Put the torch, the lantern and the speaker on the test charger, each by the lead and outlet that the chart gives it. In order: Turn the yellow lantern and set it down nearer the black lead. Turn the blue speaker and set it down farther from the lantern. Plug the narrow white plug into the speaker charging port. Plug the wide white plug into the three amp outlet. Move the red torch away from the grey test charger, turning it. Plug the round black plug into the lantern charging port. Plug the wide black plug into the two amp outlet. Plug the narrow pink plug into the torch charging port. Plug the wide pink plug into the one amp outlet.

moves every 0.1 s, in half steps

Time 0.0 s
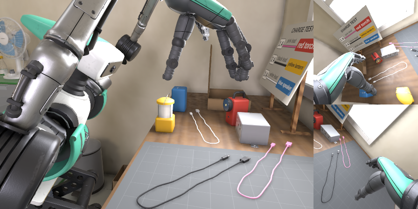C517 R518513341500600500600500507096t515488623i521606624m504606625r487607622l472604602e459528298 L532497463500600500400500493096t515512623i521394624m504394625r487393622l472396602e467508505

Lm500501500r500501500
R509512504502496497500 L495518497500506500500t500497501i500502501r500502500l500501501
R524532507506492495500e502530489 L491548492498516499500t500490503i500505502m500503501
R538550509509488494500 L486578485498526499500t500496501i500502501m500502500
R542556510510488492500 L481596482497534501500t500502500i500499500m500501500
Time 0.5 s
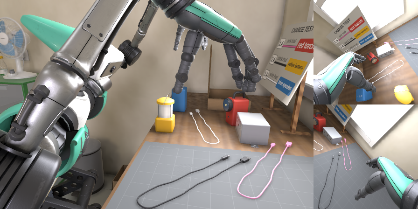C517 R524520342503600504599497513096t515488623i521606624m504606625r487607622l472604602e459533297 L530508461500600499400500505094t515506625i521398625m504396626r488395622l472397603e467513512

R533550508507488493500 L474604482499536502500e490564564
R518538505505492496500 L468604480499536502500m500499500e485564560
R497516501501498503500 L466588482499530502500e487550544
R479494495497504508500 L470564487499522504500e488536531
R476486496494504508500 L478536492501514503500
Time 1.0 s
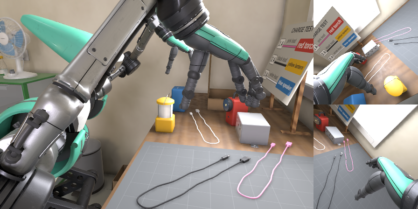C517 R525525343502600505599497516096t515488623i521606624m504606625r487607622l472604602e457537295 L523530457499600499405499530096t515510624i521397625m504396626r488395622l472397603e464527524

R484490499 L489514498
R496498499
hold
hold
R497496501 L498496499
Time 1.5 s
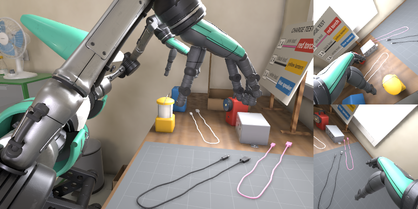C517 R524524343501600504599499515096t515488623i521606624m504606625r487607622l472604602e458536295 L523531456499600499405499532096t515510624i521397625m504396626r488395622l472397603e464528525

R494482501501500498500e509498504 L494482498e516504491
R493462500e517488507 L491462499501500498500e526504484
R493446500499500497500e522474510 L493444500e530496474
R493440500e515462510 L496438499e521482473
R497448501e506458509 L497448498500500500500e510476478
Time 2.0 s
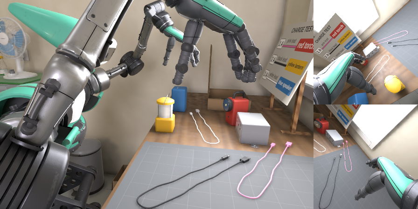C517 R522513343503600504599497515096t515488623i521606624m504606625r487607622l472604602e461531297 L521519456500600500405500531096t515510624i521397625m504396626r488395622l472397603e469527521

R502460501e500460507 L501460498e504478483
R504470501e499468504 L504472501e503484485
R507476500501500503500e499472504 L506476502499500502500e504488483
R506484502e495476504 L506484499499500502500e503494482
R504498501e501492503 L504498501501500503500e509512484
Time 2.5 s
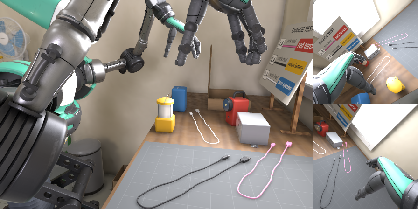C517 R523506343501600505599498515096t515488623i521606624m504606625r487607622l472604602e461523298 L522512456499600499405499531096t515510624i521397625m504396626r488395622l472397603e470523517

L503504499
hold
R503496499500500500500
hold
L494498498
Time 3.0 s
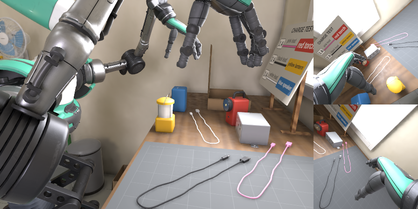C517 R524507343501600504599499515096t515488623i521606624m504606625r487607622l472604602e461523299 L523513456498600499405499531096t515510624i521397625m504396626r488395622l472397603e471524515

R496492499 L488516496500506500500e486502517
R496486499499502502500 L478540492500514500500e476514532
R491478499497504501500e501482503 L464560489501524498500e467530541
R487476498497504501500e497480501 L451570486499530497500
R485472497497504501500e494478501 L444572486498532499500
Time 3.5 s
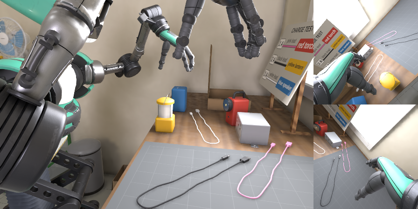C517 R522503342500600503599499513096t515488623i521606624m504606625r487607622l472604602e461520299 L515526454500600500412500547096t515510624i521397625m504396626r488395622l472397603e465530522

R486476495497506501500e502482504 L444576486498532499500
R489478498e498482503 L456568487498528499500
R492484497498504499500e497488501 L468562490500520500500
R495490497e496490499 L480546494500510500500
Re496492499 L489532498500504500500
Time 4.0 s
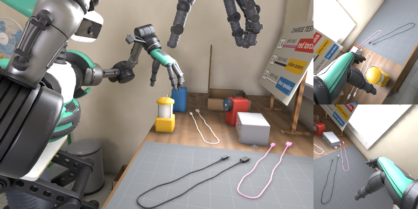C517 R520499341501600502600499510096t515488623i521606624m504606625r487607622l472604602e461517300 L506541451501600500422500562096t515510624i521397625m504396626r488395622l472397603e457539529

L496518499
hold
hold
hold
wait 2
L503512499
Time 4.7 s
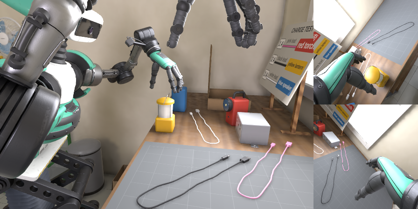C517 R520499341501600502600499510096t515488623i521606624m504606625r487607622l472604602e460516299 L506543451500600500422500562096t515510624i521397625m504396626r488395622l472397603e456540530

L507528500
L507544500499500502500
L504552501
L502556501
L502556501
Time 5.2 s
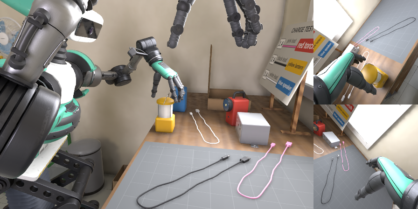C517 R520499341501600502600499510096t515488623i521606624m504606625r487607622l472604602e460516299 L507553451500600500422500562096t515510624i521397625m504396626r488395622l472397603e452544531

L500546500
L500532500
L498516499
hold
hold
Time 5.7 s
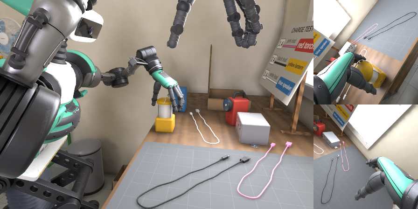C517 R520499341501600502600499510096t515488623i521606624m504606625r487607622l472604602e460516299 L507561451500600500422500562096t515510624i521397625m504396626r488395622l472397603e449547532

Lt500495501i500501500m500502500r500503500
Lt500493501i500504500m500504500r500505500l500502501
Lm500504500r500505500
Lt500496500i500499499m500504500r500505500
Lt500496500m500504500r500505500
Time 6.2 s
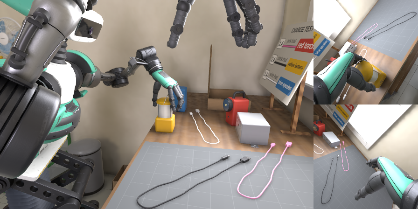C517 R520499341501600502600499510096t515488623i521606624m504606625r487607622l472604602e460516299 L507561451500600500422500562084t515502625i521405627m504401625r488402622l472399604e449547532

Li500496498m500504500r500505500
Lt500496500i500491498m500505500r500505500l500497498
Lt500496500m500505500r500505500
Lm500505500r500505500
Lt500497500m500505500r500505500
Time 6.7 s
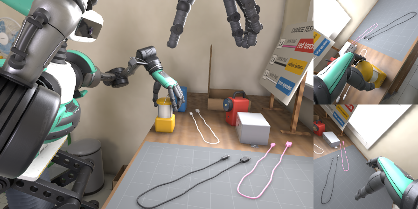C517 R520499341501600502600499510096t515488623i521606624m504606625r487607622l472604602e460516299 L507561451500600500422500562079t515497625i521399626m504408625r488409621l472396602e449547532

Lt500497500m500505500r500505500
Lt500497500m500505500r500505500
Lt500497500m500505500r500505500
Lt500497500m500505500r500505500
Lt500497500m500505500r500505500
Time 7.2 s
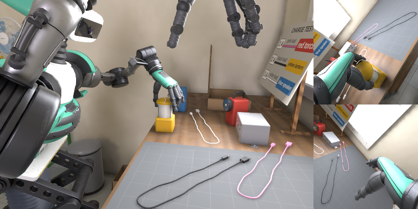C517 R520499341501600502600499510096t515488623i521606624m504606625r487607622l472604602e460516299 L507561451500600500422500562070t515492625i521398625m504416626r488418621l472396602e449547532

Lt500497500m500505500r500505500
Lt500497500m500505500r500505500
Lm500501500r500505500
Lt500491499i500504501m500503499r500491500
Lt501479497i500510502m500506498l500501501
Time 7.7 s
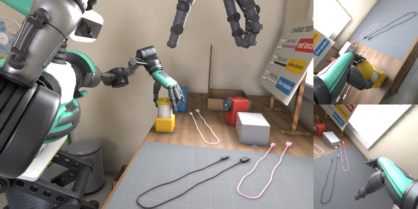C517 R520499341501600502600499510096t515488623i521606624m504606625r487607622l472604602e460516299 L507561451500600500422500562063t515488624i521402627m504419625r488419622l472396602e449547532

Lt502470495i500515503m500510498r500491500
L500498500m500512497
L500496500t501471494i500509501m500514497r500502500
L503492499
L500486500
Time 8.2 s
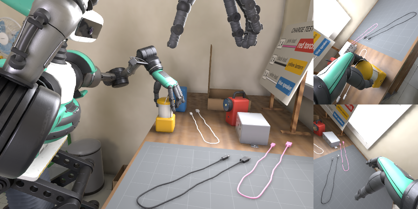C517 R520499341501600502600499510096t515488623i521606624m504606625r487607622l472604602e460516299 L507560451500600500422500562058t516486624i521408628m503419625r488415622l472397603e449547532

L500480500m501514497
L498476499
L498478499
hold
hold
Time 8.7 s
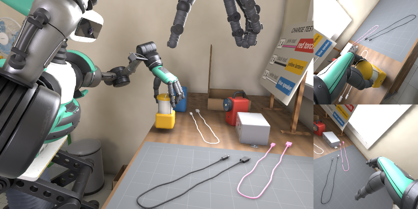C517 R520499341501600502600499510096t515488623i521606624m504606625r487607622l472604602e460516299 L507556451500600500422500562058t516486624i521408628m504419625r488416622l472397603e451546532

hold
R500500500 L500484493500490500500
R503502499501498498500 L500472486502480501500
R503506499 L500470476503470499500
R503508499502498497500 L500482471503464499500i499507500
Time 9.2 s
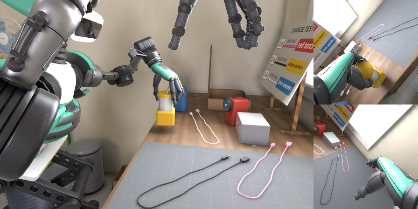C517 R521500341501600502599498511096t515488623i521606624m504606625r487607622l472604602e460517299 L508553448499600500413499550058t516486624i521408628m504419625r488416622l472397603e456544529

R504506501 L499490470502462501500
R504504501502498497500 L500494471503462502500
R504504501 L500496471503462502500
R501504498501498498500 L502498470502462501500e542482461
R501502498 L502500470502462501500e538472463
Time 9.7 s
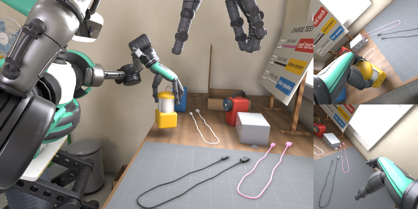C517 R522501341503600503599496512096t515488623i521606624m504606625r487607622l472604602e459518298 L508552440497600501402497518058t516486624i521408628m504419625r488416622l472397603e467541520

L502500470503462499500e537462465
L502500472501462498500e532456464
R497498501 L502498472501462498500e529454464
R496494499500502500500 L504496473500462500500e527454461
R493494500 L504496473500462500500e526454459
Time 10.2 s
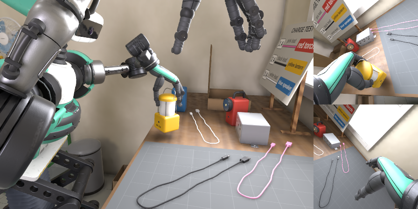C517 R522501341503600503599496512096t515488623i521606624m504606625r487607622l472604602e459518298 L509552434497600501401497488058t516486624i521408628m504419625r488416622l472397603e475531510

R496496499499502502500e497494501 L504496473499462497500e522454457
R497498501 L503496475499462497500e518454459
L501496477499462497500e516454455
L501498477499462497500e515458454
R498500499 L504500476501462498500e511454452
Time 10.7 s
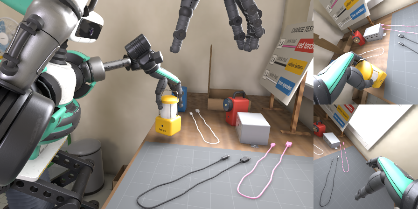C517 R521501341503600503599497511096t515488623i521606624m504606625r487607622l472604602e459517298 L510553427499600500412499453058t516486624i521408628m504419625r488416622l472397603e480520500

L504504476501464498500e507454454
L501514481501470498500e503460463
R497500501 L499522487499480497500e500470476
L501522496499490497500e497478491
L500518500500496500500e497486498
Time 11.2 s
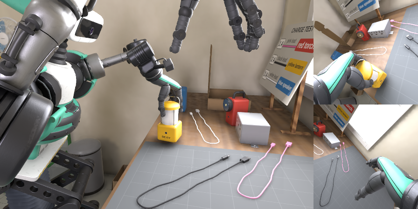C517 R521501341503600503599497511096t515488623i521606624m504606625r487607622l472604602e458517298 L511557424501600500422501437058t516486624i521408628m504419625r488416622l472397603e481511491

L499516502e497488498
L500512500500500500500e496486499
L500510500e496486499
L498504499e496486499
L497502501t500471494i499506500m501513498e497490498
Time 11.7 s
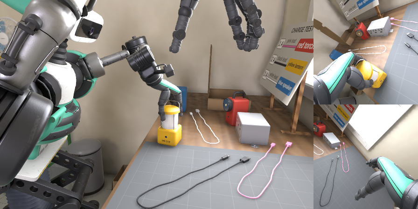C517 R521501341503600503599497511096t515488623i521606624m504606625r487607622l472604602e458517298 L511561424500600500423500437058t516486624i521408628m504419625r488416622l472397603e480508491

Le499498497
hold
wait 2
L500500500t500485498i499503500m501507499
Lt501500500i500499500m500501500
Lt500501500m500499500r500499500
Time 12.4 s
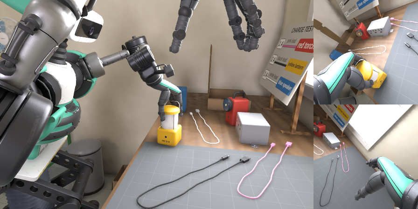C517 R521501341503600503599497511096t515488623i521606624m504606625r487607622l472604602e458517298 L511561424500600500422500437060t516488624i521407628m504418626r488416622l472397603e480508491

Lt500501500i500498500m500498500r500498500
Lt500501500m500498500r500497500
Lt500502500m500497500r500496500
Lt500513500i500494499m500488500r500490500l500499500
Lt500517500i500489497m500484499r500488500
Lt500513500i500488497
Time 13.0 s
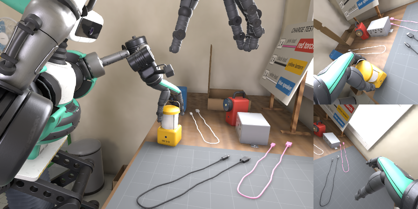C517 R521501341503600503599497511096t515488623i521606624m504606625r487607622l472604602e458517298 L511561424500600500422500437088t515504625i521398626m504403625r488403622l472398603e480508491

Li500494498l500498499
L500494500m500499500
L499482502r500499500e494482501
L499464502e484460499
L500444500i500497499e472436498
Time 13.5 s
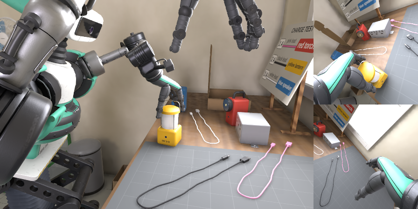C517 R521501341503600503599497511096t515488623i521606624m504606625r487607622l472604602e458517298 L511557424500600500422500437092t515506624i521397625m504401625r488400622l472395602e478504491

L500434500e464426492
L500428500e459424493
L499438502e461438493
L497452501i500501500l500501500e470456494
L498472499i500502501l500502501e483476496
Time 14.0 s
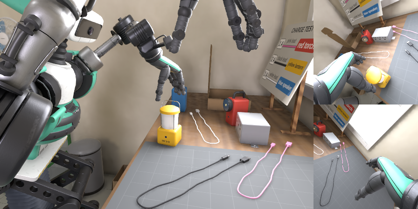C517 R521501341503600503599497511096t515488623i521606624m504606625r487607622l472604602e459518298 L511542424500600500422500437093t515506625i521397625m504401625r488400622l472396603e469489490

L500486500i500502501l500502501
L500496500i500501500l500502502
Li500503500l500503502
hold
L502496501t500504499i501495498m500496500r500495500l500498499
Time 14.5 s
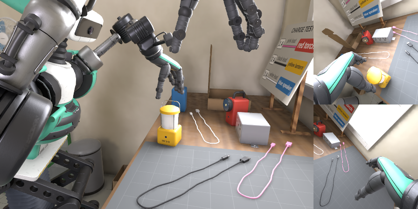C517 R521501341503600503599497511096t515488623i521606624m504606625r487607622l472604602e458517298 L511541424500600500422500437089t515506625i520404627m504401625r488400622l472400605e469487489

R500500500 L508484503500506500500t500506498i501491497m500493500r500493500l500495497
R503502499501498498500 L515470506500516500500l500496498
R504506501502498497500 L523474509500524500500i500493498
R506508502502498497500 L530488509500530500500t500501500
R504506501502498497500 L534502511501534503500
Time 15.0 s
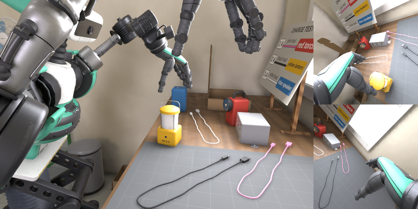C517 R522502341504600504599495512096t515488623i521606624m504606625r487607622l472604602e457518297 L516536425500600500412500452096t515512623i521395625m504394625r488393622l472396602e468488493

R506506499 L535506512501534503500
R503504499502498497500 L535508512500534500500
R503504499 L534508511498534499500
L532506510500534500500e497518529
L531504512500532500500e496516527
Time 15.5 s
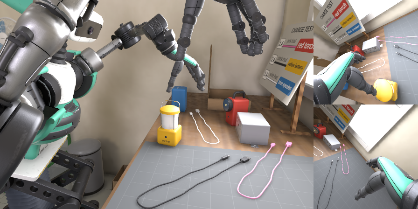C517 R523503341506600505599493513096t515488623i521606624m504606625r487607622l472604602e456519296 L525538428498600501402499480096t515512623i521395624m504394625r488393622l472396602e468494501

R497496501499500502500 L528500509500526500500e497514522
R494494501 L519496508498520499500e497512518
L509498504
L503498502500504500500
hold
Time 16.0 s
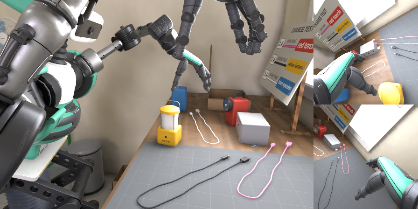C517 R522502341505600505599494513096t515488623i521606624m504606625r487607622l472604602e457519297 L528538430499600500400499492096t515512623i521395624m504394625r488393622l472396602e468496504

L498500499
hold
B500504503
B500515513
B500530526
B499545539
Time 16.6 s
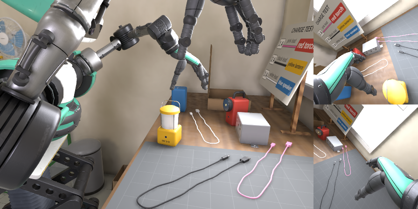C517 R525503349505600506598494517096t515488623i521606624m504606625r487607622l472604602e460519304 L527538438499600502401499488096t515512623i521395624m504394625r488393622l472396602e464496512

R499494516 B498556548
B498561552
B498559551
B498552545
R500500493500502500500 B499541536
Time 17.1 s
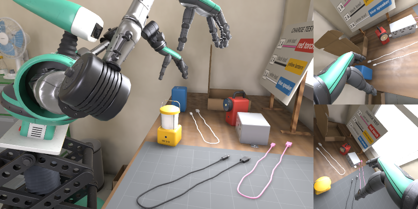C517 R529502403504600505594494533096t515488623i521606624m504606625r487607622l472604602e473519345 L517538491499600500404499472096t515512623i521395624m504394625r488393622l472396602e442496551

B500526523
R501502491
hold
hold
hold
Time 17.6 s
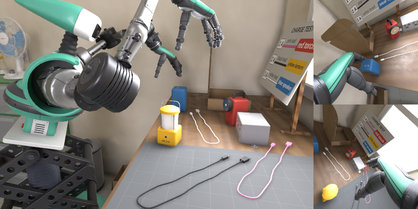C517 R529503413504600506593494536096t515488623i521606624m504606625r487607622l472604602e476519355 L513538500498600500405499468096t515512623i521395624m504394625r488393622l472396602e436496559

hold
hold
hold
hold
L508502506500510500500
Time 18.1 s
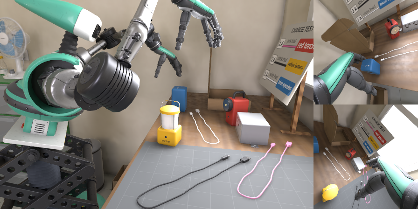C517 R529503414504600506593494536096t515488623i521606624m504606625r487607622l472604602e476519355 L513538501498600500405499468096t515512623i521395624m504394625r488393622l472396602e436496559

L517506514500522500500
L525506520500530500500
L530502520500536500500
L534498521500538500500
L535498519498538499500
